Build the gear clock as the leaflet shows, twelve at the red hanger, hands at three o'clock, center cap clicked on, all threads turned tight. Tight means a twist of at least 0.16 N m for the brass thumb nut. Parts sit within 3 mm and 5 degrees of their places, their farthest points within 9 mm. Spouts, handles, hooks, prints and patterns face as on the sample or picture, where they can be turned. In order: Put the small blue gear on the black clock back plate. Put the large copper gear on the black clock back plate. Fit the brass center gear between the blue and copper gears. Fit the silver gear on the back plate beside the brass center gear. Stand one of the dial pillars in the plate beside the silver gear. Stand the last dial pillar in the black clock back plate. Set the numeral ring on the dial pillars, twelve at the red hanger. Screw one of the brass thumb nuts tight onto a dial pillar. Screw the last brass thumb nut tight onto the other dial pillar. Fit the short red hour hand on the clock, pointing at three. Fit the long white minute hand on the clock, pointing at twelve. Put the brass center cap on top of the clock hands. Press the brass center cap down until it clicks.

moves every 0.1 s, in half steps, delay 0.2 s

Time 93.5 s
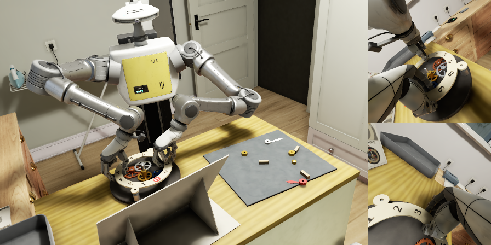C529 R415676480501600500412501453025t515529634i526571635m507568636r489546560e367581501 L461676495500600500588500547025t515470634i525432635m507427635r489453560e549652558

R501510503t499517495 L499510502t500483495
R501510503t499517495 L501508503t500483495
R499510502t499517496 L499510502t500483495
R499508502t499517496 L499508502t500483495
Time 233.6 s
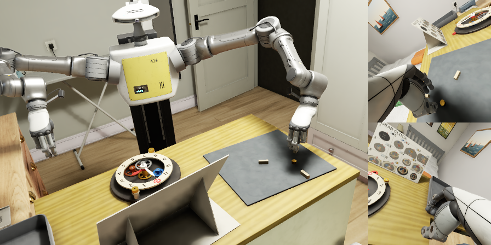C529 R364639477501600500527500404038t514523634i526578635m507578636r489543571e295577561 L585671493499600500556500583031t515473634i525426636m506426635r489456571e581587589

L498538504
L499516502
L499504502
hold
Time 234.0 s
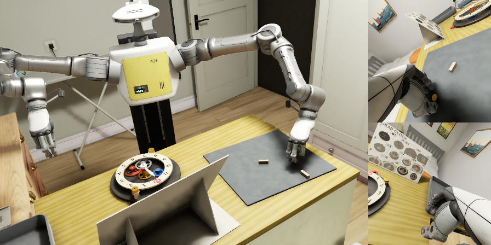C529 R364639477500600500527500404038t514523634i526578635m507578636r489543571e295577561 L585681493500600500556500583031t515473634i525426636m506426635r489456571e581592587

hold
hold
hold
L497500501
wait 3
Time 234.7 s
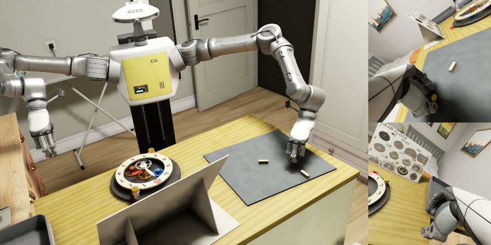C529 R364639477501600500527500404038t514523634i526578635m507578636r489543571e295577561 L585681493500600500556500583031t515473634i525426636m506426635r489456571e581592587

L497514501t501496500i500504500m500503500
L498526499t501494500i500505500m500505500
L500526500i500505500
L499518502t501495500i500505500m500505500
Lt501496500i500505500m500505500
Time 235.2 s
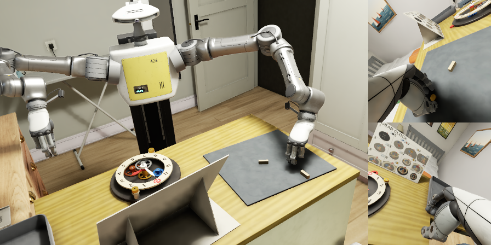C529 R364639477501600500527500404038t514523634i526578635m507578636r489543571e295577561 L585684493500600500556500583023t515468634i525430636m506429635r489456571e581595586

Lt501495500i500506500m500505500
Lt501495500i500506500m500505500
Lt501495500i500506500m500505500
Lt500499500i500501500m501502500
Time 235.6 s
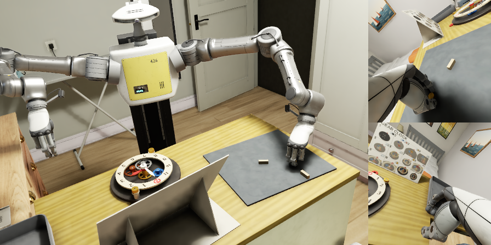C529 R364639477501600500527500404038t514523634i526578635m507578636r489543571e295577561 L585685493500600500556500583013t516464635i525435636m506435635r489456571e581595586

Lt501492497i499504498m500502498
Lt502485495i499506497m500505497r500500497
Lt502480493i498509497m499508496
Lt502482494r500500497
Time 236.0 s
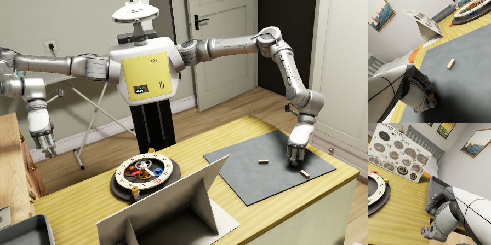C529 R364639477501600500527500404038t514523634i526578635m507578636r489543571e295577561 L584685493500600500556500583011t516464635i525437636m507437635r489456571e581595586

Lt502483494i498509497r500500497
L499498502t501483495r500500497e495488493
L497478501t501483495r500500497e496480498
L493454501t501483495r500499497e497468505
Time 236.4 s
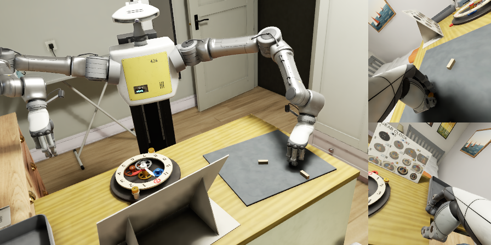C529 R364639477501600500527500404038t514523634i526578635m507578636r489543571e295577561 L584685493500600500556500583008t517462634i525438636m506437635r489456567e581594586

L474432503501504498500t501483494r500499497
L450420502501506498500t501483494r500499497
L426428501500508500500t501483494
L409442499500510500500t501484494r500499498e487450503
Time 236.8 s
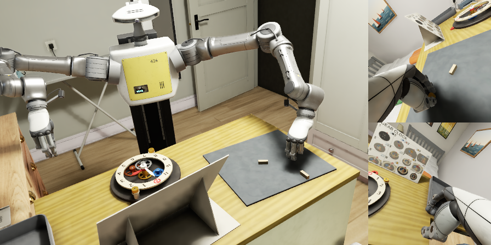C529 R364639477500600500527500404038t514523634i526578635m507578636r489543571e295577561 L581674493501600500558499582008t516462634i525438636m506437635r489455563e580585589

L397460500500512500500t501484494e483452494
L391470499500512500500t501484494r500499499e480458486
L391480499502512501500t501484494e478466480
L388484500501512503500t501484494e477468475
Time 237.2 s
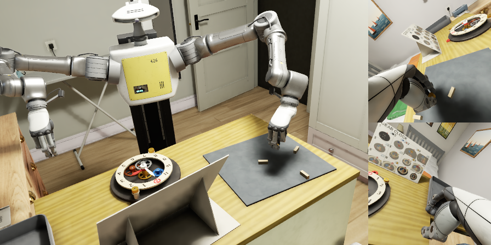C529 R364639477501600500527500404038t514523634i526578635m507578636r489543571e295577561 L561663493501600500563499577008t517462634i526438636m506437635r489454560e577576589

L388490500499512502500t501484495e473470469
L388494500500512500500t501484495e469468464
L388498500500512500500t501484495e465470458
L388498500499512502500t501483495e459470453
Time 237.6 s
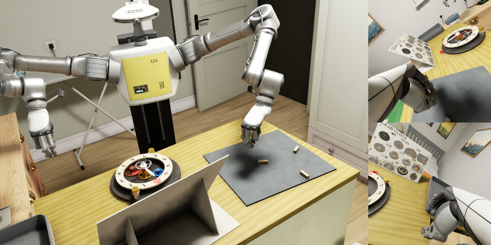C529 R364639477500600500527500404038t514523634i526578635m507578636r489543571e295577561 L538660492501600500570499571008t517462634i525438636m506437635r489454560e572569583

L388500500499512502500t501483495e453470450
L388502500500512500500t501483494e448472447
L390502501500512500500t501483494e442472446
L390502501499512502500t500483494e435470447
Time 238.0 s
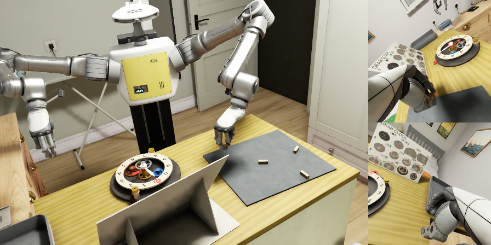C529 R364639477500600500527500404038t514523634i526578635m507578636r489543571e295577561 L514659491501600500576499565008t516462635i525438636m506437635r489454560e561562572

L389502503499512502500t500484494e428472446
L388502500499512502500t500484494e425476449
L388502500500512500500t500484494e422480450
L388502500500512500500t500484494e420484454
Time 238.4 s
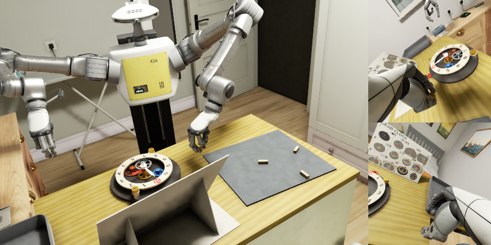C529 R364639477501600500527500404038t514523634i526578635m507578636r489543571e295577561 L490659491501600500581499558008t517462634i526438636m506437635r489454560e545555561

L390502501499512502500t500484495e420488458
L391502504499512502500t500484495
L390502501499512502500t500484495
L393506500499512502500t500483494
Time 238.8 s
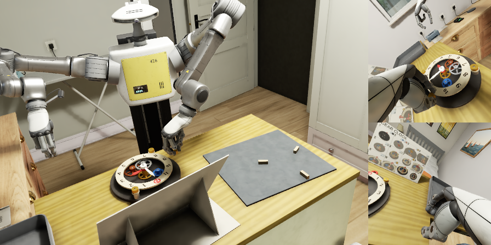C529 R364639477501600500527500404038t514523634i526578635m507578636r489543571e295577561 L466660490501600501586499551008t516462634i525438636m506437635r489454560e527551551

L401516502499510502500t500483494
L419526502t500484494
L447536503t500484495
L476538504t500484495
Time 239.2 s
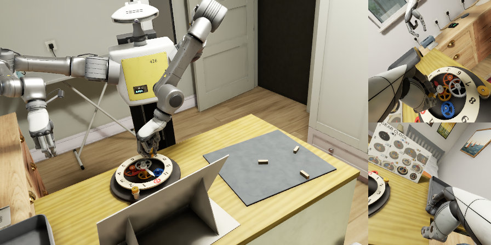C529 R364639477501600500527500404038t514523634i526578635m507578636r489543571e295577561 L444662490501600501590499544008t517462634i526438636m506437635r489454560e509552545

L494526504t500484495
Lt500484494
L501500503498502499500t500484494
L501500503t500484494
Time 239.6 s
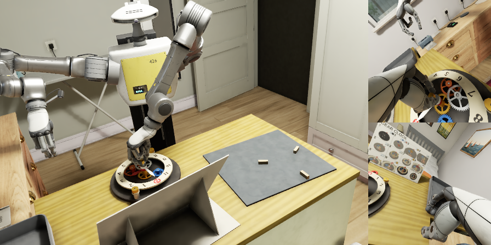C529 R364639477501600500527500404038t514523634i526578635m507578636r489543571e295577561 L439668490500600501590499544008t516462634i525438636m506437635r489454560e502554543

Lt499484495
Lt499484495
Lt499484495
L502502505t499484494
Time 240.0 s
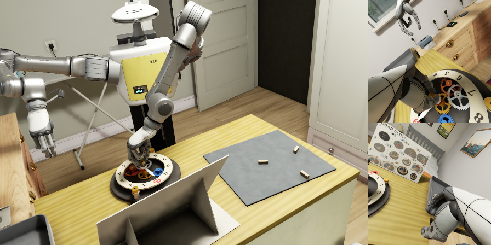C529 R364639477501600500527500404038t514523634i526578635m507578636r489543571e295577561 L439668490501600500590499543008t516462634i525438636m506437635r489454560e502554543

L502502505t499484494
Lt499484494
Lt499484495
Lt499484495
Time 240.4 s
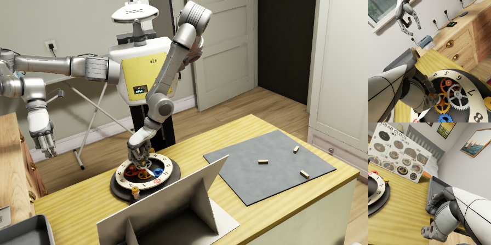C529 R364639477501600500527500404038t514523634i526578635m507578636r489543571e295577561 L439668490501600500590499543008t517462634i525438636m506437635r489454560e502554543

Lt499484495
Lt499484494
L502502505499500502500t499484494i498509496
L503504508t499484494
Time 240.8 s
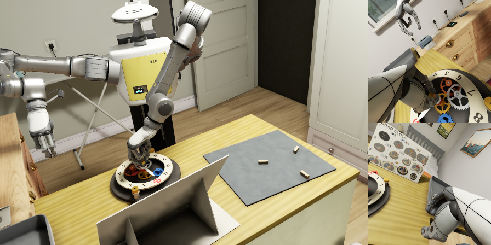C529 R364639477501600500527500404038t514523634i526578635m507578636r489543571e295577561 L439668490501600500590499543008t516462634i525438636m506437635r489454560e502554543

L502508505t499484495
L500510504t499484495
L501510503t499484495
L503510504t499483494i499509497
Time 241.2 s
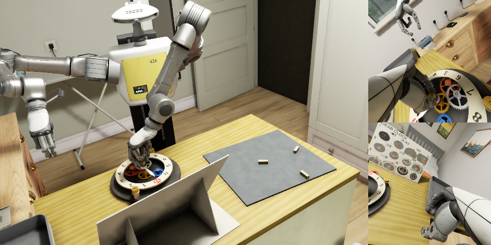C529 R364639477501600500527500404038t514523634i526578635m507578636r489543571e295577561 L439669490500600500590500543008t516462634i525438635m506437635r489454560e501554542

L503510504t499483494
L500510504t499484494
L501500503t498484494
Lt498484494
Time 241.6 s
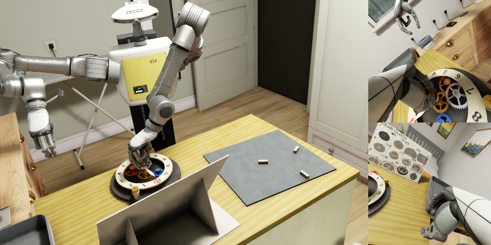C529 R364639477501600500527500404038t514523634i526578635m507578636r489543571e295577561 L439670490500600500590500543008t517462634i526438635m506437635r489454560e500554542

Lt498484495
Lt498484495
Lt498484495
Lt498484495
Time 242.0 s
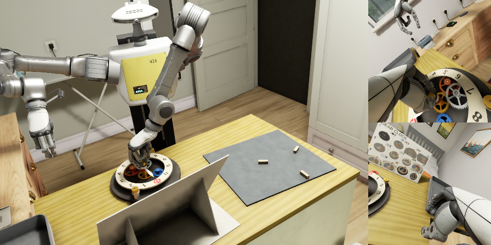C529 R364639477501600500527500404038t514523634i526578635m507578636r489543571e295577561 L439670490500600500590500543008t516462634i526438635m506437635r489454560e501554542

Lt498484494
L500504504t499477491i497512495m500510495
Lt500476490
L502506505502500501500t500476490i497513495m500511495
L503508504t499476490
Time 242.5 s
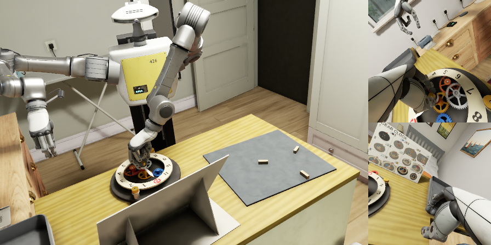C529 R364639477501600500527500404038t514523634i526578635m507578636r489543571e295577561 L439670490500600500590500543008t517462634i526438635m506437635r489454560e500554542

L501508503t499476491
L501510503t499477491
Lt499477491
Lt499476491
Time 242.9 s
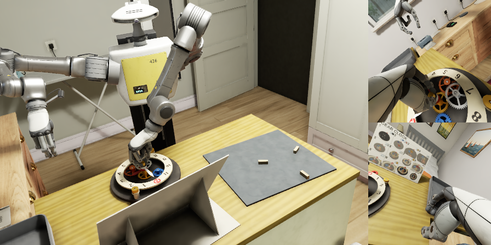C529 R364639477501600500527500404038t514523634i526578635m507578636r489543571e295577561 L439671490500600501590500543007t517461634i526439635m507437635r489454560e502555541

Lt499476491
Lt499476490
Lt499477492i497511496m500510496
L503506504t499489496i499505498m500505498
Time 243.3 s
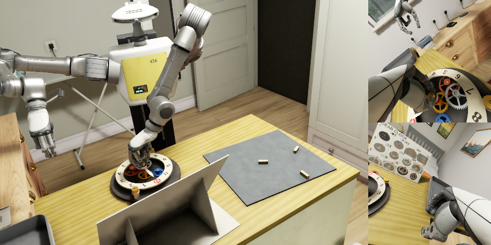C529 R364639477501600500527500404038t514523634i526578635m507578636r489543571e295577561 L439671490500600501590500543007t517461634i526439635m507438635r489454560e502556541

L503504504498500499500t500501500i501500500m499500500
L503502504i500499500m499500500
Lm500499500
Lt500500499i499499500
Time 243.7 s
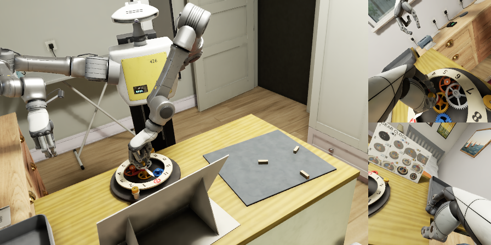C529 R364639477501600500527500404038t514523634i526578635m507578636r489543571e295577561 L439670490500600500590500543010t516463634i527438635m506436635r489454560e501555542

Lt500501500i500499500m500498500
L500502504t499505500i500494500m500495500r500501501
Lt499506501i500493500m500493500r500502505
L499496502t499504500i499494500m500493500r500503507
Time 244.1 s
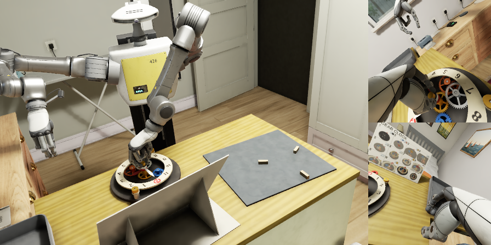C529 R364639477501600500527500404038t514523634i526578635m507578636r489543571e295577561 L439671490500600500590500543014t516465634i526435635m506434635r489454560e500555542

L499488502i499498500m500498500r500502508
L499482502m500501500r500501506
L499480502r500500504
L501484503
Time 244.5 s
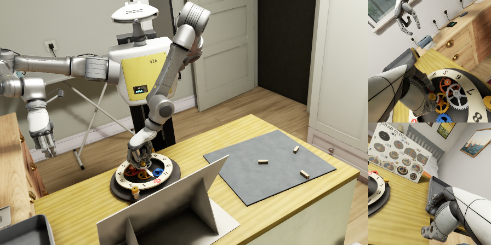C529 R364639477501600500527500404038t514523634i526578635m507578636r489543571e295577561 L439668490500600500590500543023t515469634i525430635m506429635r489457569e502554543

hold
hold
hold
Lt500499500i500501500m500501500
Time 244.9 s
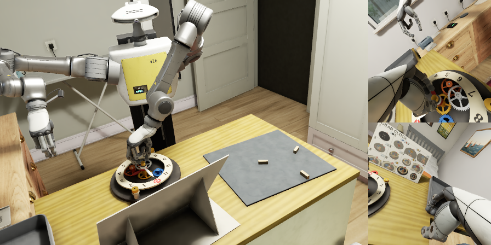C529 R364639477501600500527500404038t514523634i526578635m507578636r489543571e295577561 L439666490500600500590500543023t515469634i525430635m507430635r489457571e503553543

Lt501496500i500504500m500504500
Lm500504500
Li500504500m500504500
Lt500497500i500504500m500505500
Li500504500
Lt500497500i500505500m500505500
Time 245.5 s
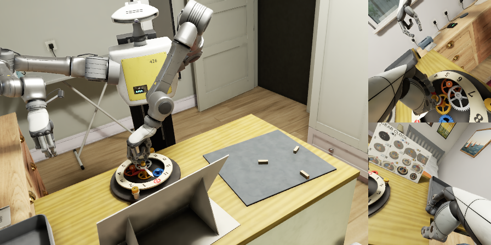C529 R364639477501600500527500404038t514523634i526578635m507578636r489543571e295577561 L439666490500600500590500543014t516465634i525434635m507434635r489457571e503553543

Lt500497500i500505500m500505500
Lt500497500i500505500m500505500
Lt500497501i500505500m500505500
Lt500497501i500505500m500504500
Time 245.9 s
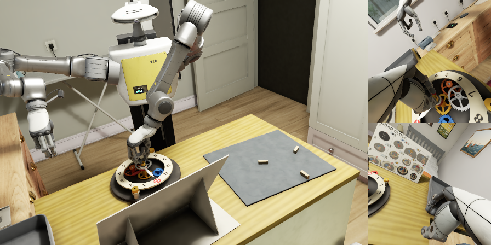C529 R364639477501600500527500404038t514523634i526578635m507578636r489543571e295577561 L439666490500600500590500543005t517462634i525440635m507441635r489457571e503553543

Lt501496500i500503500
Lt501494500
L499504502t501493498i499504499m500503499
L497508501t502481492i498510496m499509495r500499498
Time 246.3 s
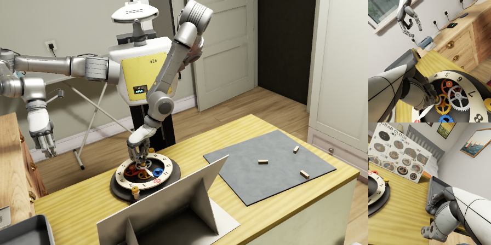C529 R364639477501600500527500404038t514523634i526578635m507578636r489543571e295577561 L439666490500600500590500543000t517458635i525445636m507445635r489457571e503553543

L499510502t503475489i497513495m499511494r500500497
L501510503t502477490r500500497
L501512503t501486495i497509497m500505498r500500497
L499516502t501496498i498504498m500500501r500500497
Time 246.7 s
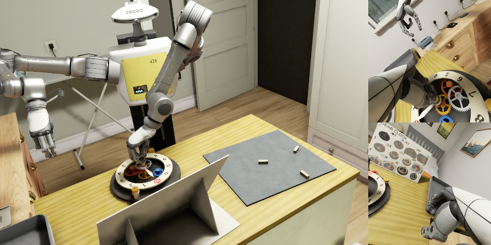C529 R364639477501600500527500404038t514523634i526578635m507578636r489543571e295577561 L438667490500600500590500543000t518453633i527446636m506450633r489456569e503554543

L499520502t500500499i499502499m500499501r500500497
L499520502t501496498i499503499m500501500r500499497
L501524503r500499499
L501528503i498504499r500499501
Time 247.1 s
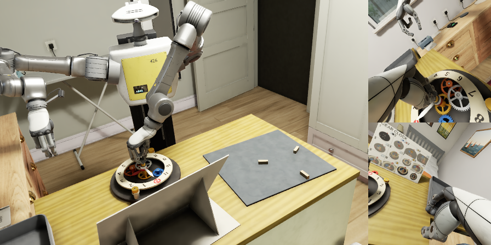C529 R364639477501600500527500404038t514523634i526578635m507578636r489543571e295577561 L438667490500600500590500543000t518455633i527446635m506450634r489456565e502554542

L501532503t501494499r500500503
L501536503t501493499
L503540504t501493499i498504499
L500504500500500500500
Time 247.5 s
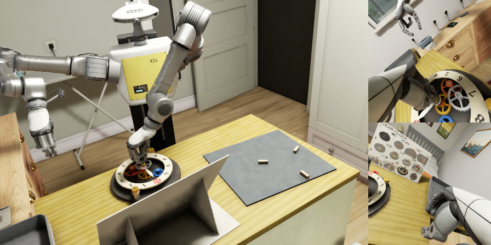C529 R364638477501600500527500404038t514523634i526578635m507578636r489543571e295577561 L438668490500600499590500543000t518456633i526446636m506450634r489455566e501554542

L500504500502500501500t500493498r500500501
Lt500494498
hold
Lt501493498
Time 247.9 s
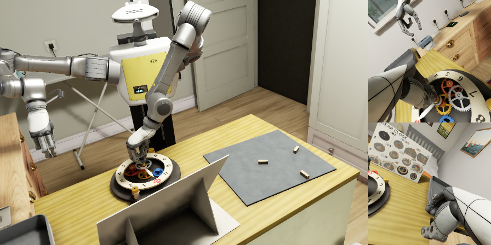C529 R364639476501600500527500404038t514523634i526578635m507578636r489543571e295577561 L438667489501600500590499543000t517456634i525446636m506449634r489456567e502554542

Lt501493498
Lt500493498m500501499
Lt501493498
Lt501493498
Lt501494498
Li499504499
Lm500501500
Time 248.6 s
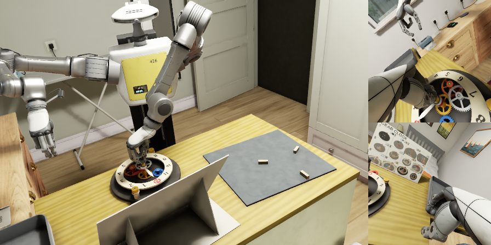C529 R364639477501600500527500404038t514523634i526578635m507578636r489543571e295577561 L438667489500600500590500543000t518455634i525446636m506449635r489456568e502554542

Lt501495498
Li500504499
Lt500498499i500502499m500499500r500500499
hold
Lt501495498i499503499m500500499r500500498
L502500505t501496498i499502499r500500499
L500484504502500501500t500503500i501496501m500493501r500501501
L497460501t498514501i501488501m500482502r500501504
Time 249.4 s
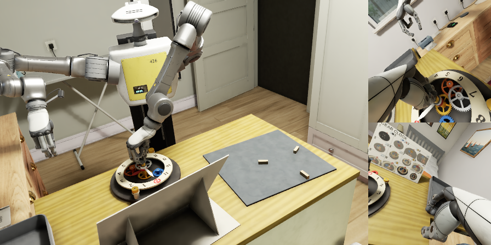C529 R364639477501600500527500404038t514523634i526578635m507578636r489543571e295577561 L438667489500600500590500543000t518455634i526446636m506448634r489456566e502554543

L495432493t497519501i501481501m500479502r500501505
L487420482i500485499m500483500e549502509
L477428466i499489499m500492500
L470448458
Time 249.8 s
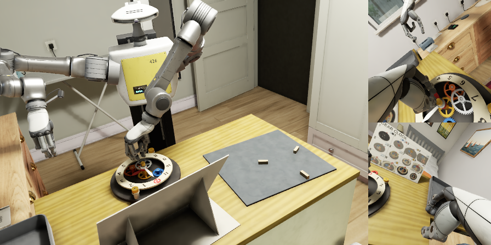C529 R364639477501600500527500404038t514523634i526578635m507578636r489543571e295577561 L437657488500600500590500543022t515469634i527432637m506430636r489457570e511553545

L470472458
L476490468t500499500i499500500
L487498485t500499500
hold
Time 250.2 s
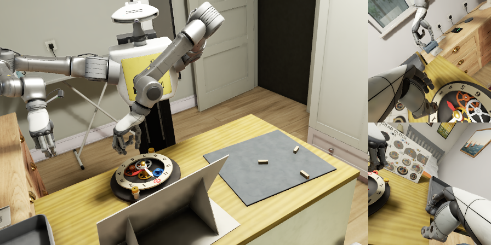C529 R364639477501600500527500404038t514523634i526578635m507578636r489543571e295577561 L431647479500600501590499543033t515474634i526425636m506425636r489457571e511559541

hold
hold
hold
hold
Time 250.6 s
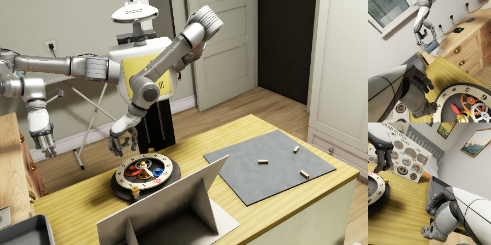C529 R364639477501600500527500404038t514523634i526578635m507578636r489543571e295577561 L430647478500600501590500543032t515473634i526425636m506425636r489457571e511559541

hold
hold
hold
hold
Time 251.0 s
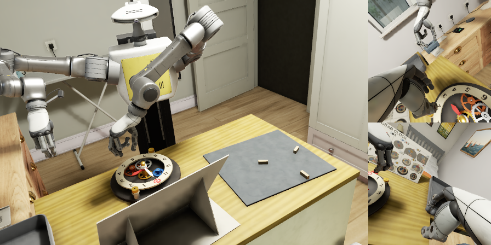C529 R364639477501600500527500404038t514523634i526578635m507578636r489543571e295577561 L430647478500600501590500543032t515473634i526425636m506425636r489457571e511559541

hold
hold
hold
hold
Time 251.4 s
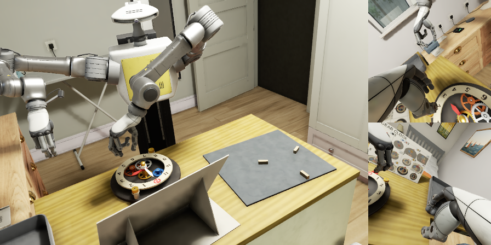C529 R364639477501600500527500404038t514523634i526578635m507578636r489543571e295577561 L430647478500600501590500543032t515473634i526425636m506425636r489457571e511559541

hold
hold
hold
hold
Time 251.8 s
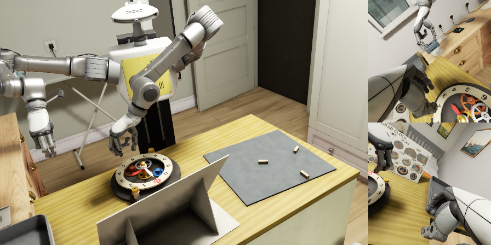C529 R364639477501600500527500404038t514523634i526578635m507578636r489543571e295577561 L430647478500600501590500543032t515473634i526425636m506425636r489457571e511559541

done
